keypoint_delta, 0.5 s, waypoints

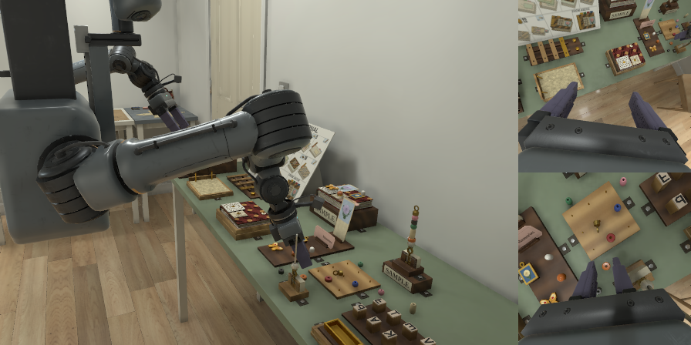R 122 520 907, 42 91 2, 4 0 -100, 30. L -259 293 1358, 58 81 -10, -9 -5 -99, 94. Base. Camera 572, 1 31 95, 100 -2 0

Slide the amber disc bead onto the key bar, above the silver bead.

R507541501501500501501500501 L500500500 B500500500
